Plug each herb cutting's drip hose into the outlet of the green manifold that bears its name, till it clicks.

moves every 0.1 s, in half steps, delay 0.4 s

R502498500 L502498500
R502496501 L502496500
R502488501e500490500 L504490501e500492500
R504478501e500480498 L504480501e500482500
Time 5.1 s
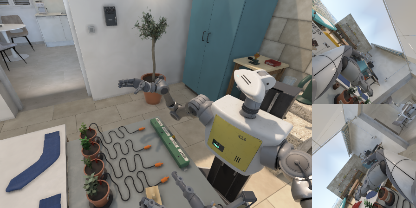C536 R462614450442486420421487560104t509490633i525612635m507613635r489613631e546700501 L505606303429488569568515572104t509510633i525388635m507387635r489387631e623651243

R504470499e500472498 L504470499e500472500
R502462500e498464499 L502462500e500464500
R502454500e496456501 L502454500e498456500
R502446501e493450504 L502446501e498450499
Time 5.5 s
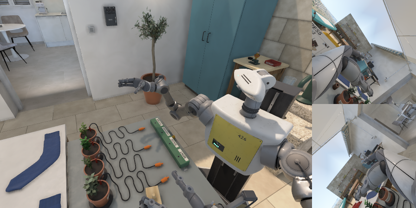C536 R461613450442486420421487560104t509490633i525612635m507613635r489613631e546699501 L505605303429488569568515572104t509510633i525388635m507387635r489387631e623650243

R504446501e491450504 L504446501e498448499
R504452499e494454501 L504452499e500454500
R502456500e498458500 L502456500e500460500
R502456500e500458498 L502456500e498458500
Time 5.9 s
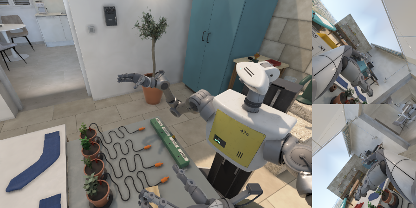C536 R461604450442486420421487560104t509490633i525612635m507613635r489613631e546691502 L505596303429488569568515572104t509510633i525388635m507387635r489387631e623642243

R502456500e500458498 L502456501e500456500
R504456501e500458498 L504456501e500456500
R504456501e500458500 L504456501e500460500
R502456500e498458500 L504456501e498458500
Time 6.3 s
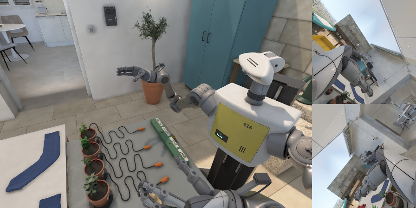C536 R461594450442486420421487560104t509490633i525612635m507613635r489613631e545681502 L505586303429488569568515572104t509510633i525388635m507387635r489387631e623632243

R502458500e498458499 L502458500e500460500
R502456500e498458499 L502456500e500458500
R504454501e498456500 L502454501e500456500
R504456501e500458500 L504456501e500458500
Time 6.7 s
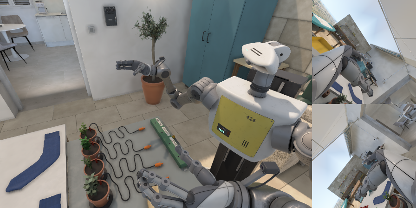C536 R462584450442486420421487560104t509490633i525612635m507613635r489613631e545672502 L505577303429488569568515572104t509510633i525388635m507387635r489387631e623623243

R504456501e498460499 L504458499e500460500
R502458500e500460498 L504460499e500462500
R502456500e498458500 L502456500e500458500
R504456499e498458500 L502456501e498458500
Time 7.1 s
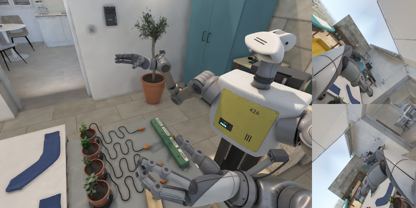C536 R461576450442486420421487560104t509490633i525612635m507613635r489613631e545662502 L505568303429488569568515572104t509510633i525388635m507387635r489387631e622613243

R504458501e500460498 L504458501e500458500
R504458501e500460498 L504458501e500460500
R502456501e498460499 L504456499e500460500
R502456500e498458499 L502456500e500458500
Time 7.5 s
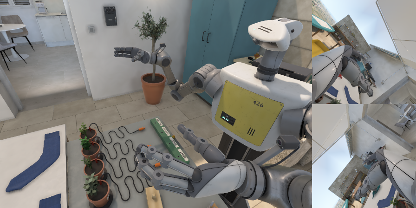C536 R461566450442486420421487560104t509490633i525612635m507613635r489613631e545653502 L505558303429488569568515572104t509510633i525388635m507387635r489387631e622605243

R502458500e500458498 L502458500e500458500
R504462499e505462497 L504462501e500462502
R504470501e509470494 L504470501e502470501
R504480501e505480495 L504480499e500480502
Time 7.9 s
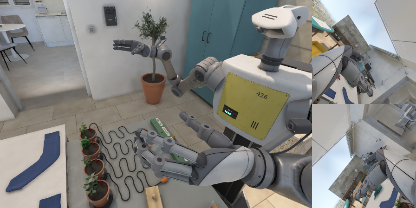C536 R461557450442486420421487560104t509490633i525612635m507613635r489613631e545645502 L505550303429488569568515572104t509510633i525388635m507387635r489387631e622596243

R504488499e500490498 Le500492500
R502494500 L502496500
hold
hold
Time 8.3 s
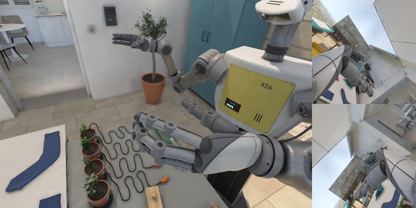C536 R462551450442486420421487560104t509490633i525612635m507613635r489613631e546637501 L505543303429488569568515572104t509510633i525388635m507387635r489387631e623588243

hold
B498499500
B491497500
B479494500
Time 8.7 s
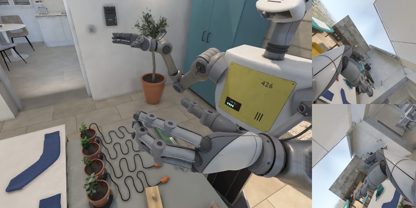C536 R461550450442486420421487560104t509490633i525612635m507613635r489613631e547636501 L505542303429488569568515572104t509510633i525388635m507387635r489387631e623587243

B466491500
B455488499
B446486499
B441484499
B438483500
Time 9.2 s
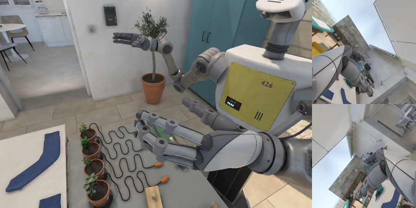C536 R463550452442486420421487560104t509490633i525612635m507613635r489613631e549636505 L506543305429488569568515572104t509510633i525388635m507387635r489387631e625587246

B439483499
B443484499
B449486499
B458489500
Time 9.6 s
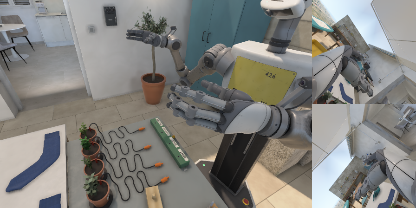C536 R478550472442485420421487560104t509490633i525612635m507613635r489613631e563636523 L521542325429488570568515572104t509510633i525388635m507387635r489387631e639587264

B469492500
B481495500
hold
hold
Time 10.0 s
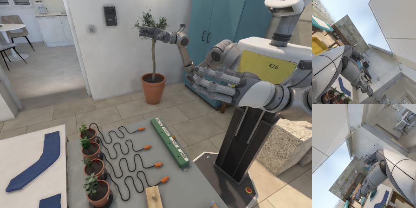C536 R491550491441485420421487560104t509490633i525612635m507613635r489613631e578635543 L534542344429488570568515572104t509510633i525388635m507387635r489387631e653587285

hold
hold
hold
hold
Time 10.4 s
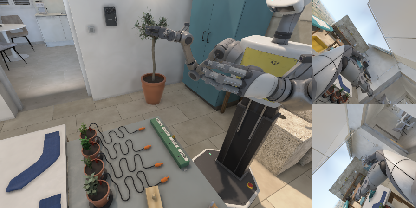C536 R499550501441485420421487560104t509490633i525612635m507613635r489613631e584635551 L542542354429488570568515572104t509510633i525388635m507387635r489387631e659587292

R504498501i499500500m500497500 L504498501
Ri497500500m499479497r499486501
Ri494500500m499449481r499458493
Ri493500499m500443455r500436464
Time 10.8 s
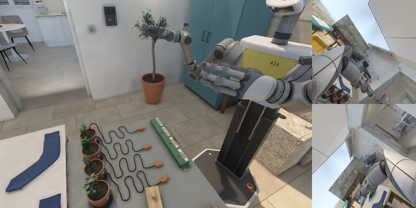C536 R498550500441486420421487560104t509490633i525612635m507613635r489613631e584635551 L541542353429488570568515572104t509510633i525388635m507387635r489387631e659587292

Rm501462452r501451446
Rm501487468r502478456
Rr501496480
Rr501499493
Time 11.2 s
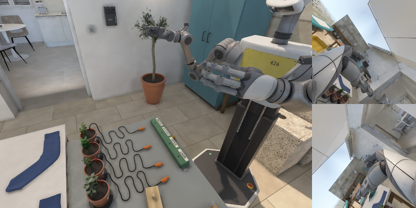C536 R498550500441486420421487560092t509490633i521612635m506585630r488593631e584636551 L541542353429488570568515572104t509510633i525388635m507387635r489387631e659587292

Rr500500495
R501500498499500496500t501504501i500492502
R499508490499498480500t501507501i499489502
R495520481496498460500t502510501i500488501
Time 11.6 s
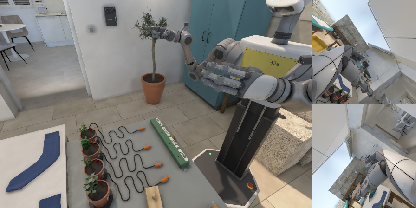C536 R499550500441486420421487560074t509490633i517612634m506547581r489543577e584635551 L541542353429488570568515572104t509510633i525388635m507387635r489387631e659587292

R490538470493500440500t502510500i500489500
R486552462491504426500t502509500i500490496
R486560460492508421500t502509497i500490493
R486562460490512422500t502509494i500491490
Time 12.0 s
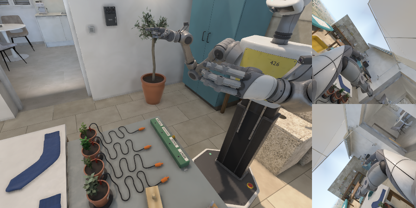C536 R498551499441489420420492560066t509494634i516605636m506547581r489543572e582633553 L541542353429488570568515572104t509510633i525388635m507387635r489387631e659587292

R486566460486518423500t502510491i500491492
R486570460484522423500t502509491i500491495
R486574462481528426500t502510494i500496498e433412495
R486574462478532431500i500497500e453408502
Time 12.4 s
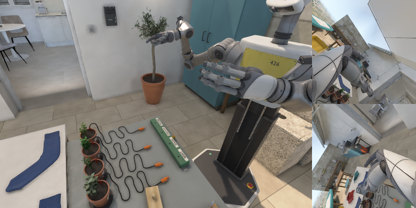C536 R495561493440510421426529560048t511505634i516591633m506547581r489543572e571614563 L541542353429488570568515572104t509510633i525388635m507387635r489387631e659587292

R487576464475536434500t499501503i501494499m500500499r500500499e463422499
R489576466471540437500t500514500i503480493m500500497r500500497
R487576466472542439500t500496499i500501500m501500500r500501500
R487576464472544441500t500497497i499507502m500500501r500500501
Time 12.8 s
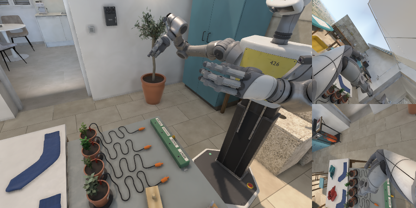C536 R491577485442535426463569562028t514518624i517579624m506547581r489543572e555594564 L541542353429488570568515572104t509510633i525388635m507387635r489387631e659587292

R487576464471548443500t499496499
R489574466471550445500t501503500i500502501
R490572468472552447500t500502500i500501500
R489572466473554451500
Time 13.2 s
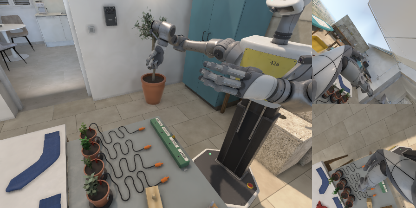C536 R488595477443550435517585550012t516528624i519566620m506547579r489543570e547582562 L541542353429488570568515572104t509510633i525388635m507387635r489387631e659587292

R489574466473558453500e483568467
R487574464477560452500e484574463
R486578462483560451500e481568457
R486582460491558451500e475562451
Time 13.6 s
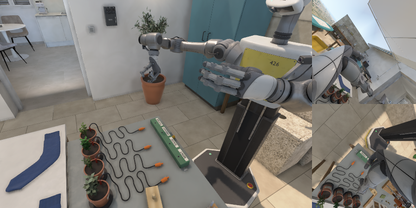C536 R485612471444562445565574519021t515525622i517577624m506547580r489543572e541585557 L541542353429488570568515572104t509510633i525388635m507387635r489387631e659587292

R483586459503556448500e466556439
R481588457511554446500
R481590457518550444500
R479594458524546442500
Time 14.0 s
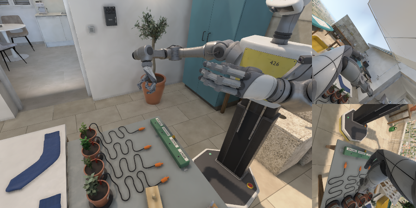C536 R482631463450577460586541470021t515525622i517577623m506547580r489543572e537599550 L541542353429488570568515572104t509510633i525388635m507387635r489387631e659587292

R477594458529544443500
R479594460530542447500
R483582465528538456500
R486566471524530465500
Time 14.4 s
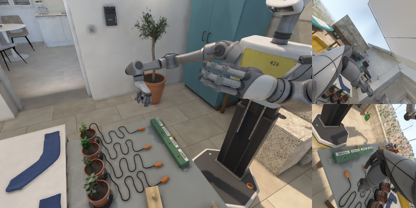C536 R479649457470593480580513441021t515525622i517577623m506547580r489543572e529609535 L541542353429488570568515572104t509510633i525388635m507387635r489387631e659587292

R491548480518522475500
R495532487512514484500
R499516494507506494500
hold
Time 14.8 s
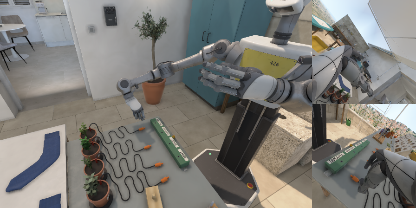C536 R475672449513599507557498418021t515525622i517577623m506547580r489543572e519615512 L541542353429488570568515572104t509510633i525388635m507387635r489387631e659587292

hold
hold
hold
hold
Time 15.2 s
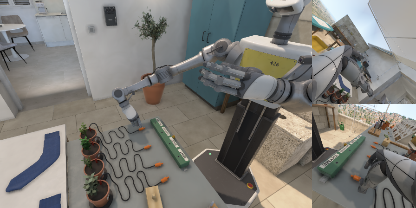C536 R474680446528595514547499412021t515525622i517577623m506547580r489543572e516617500 L541542353429488570568515572104t509510633i525388635m507387635r489387631e659587292

R504496499
hold
hold
hold
R504512501
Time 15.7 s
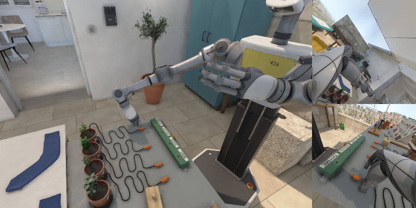C536 R474680446528595515547500412021t515525622i517577623m506547580r489543572e516617500 L541542353429488570568515572104t509510633i525388635m507387635r489387631e659587292

R509530502
R511546503
R511552503500502502500
R509546504
R509534504
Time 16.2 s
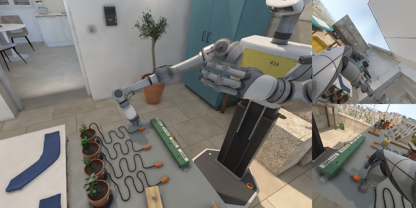C536 R474681446528595514547500412021t515525622i517577623m506547580r489543572e516617500 L541542353429488570568515572104t509510633i525388635m507387635r489387631e659587292

R507524502
R505516503
R504506501
hold
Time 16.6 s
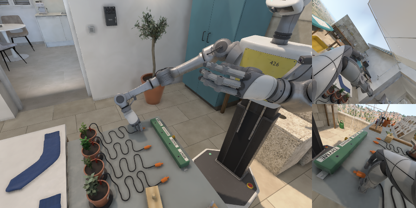C536 R476691447528595514546500411021t515525622i517577623m506547580r489543572e518620497 L541542353429488570568515572104t509510633i525388635m507387635r489387631e659587292

hold
R502500501t500501501i500499501
R502498501t501504501i500496501
hold
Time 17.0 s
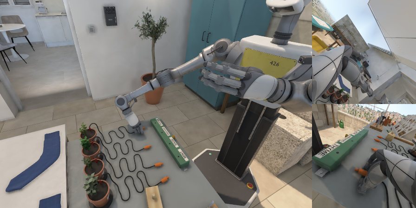C536 R476695447527595514546500411022t515524622i517577623m506547580r489543572e519622496 L541542353429488570568515572104t509510633i525388635m507387635r489387631e659587292

Rt501505500i501495500
Rt501505500i501495500
Rt501505500i501495500
Rt501505500i500495500
Rt501505500i500495500
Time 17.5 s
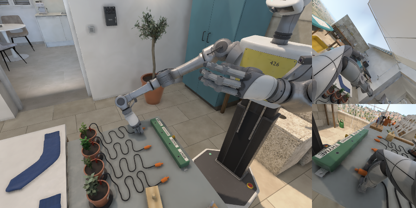C536 R476694447527595514546500411017t516527622i517574624m506547580r489543572e518622496 L541542353429488570568515572104t509510633i525388635m507387635r489387631e659587292

Rt501505500i500495500
Rt501505500i501495500
Rt501511496i502489495m500501499r500500498
R502498501t502523489i504478486m500500497r500500497
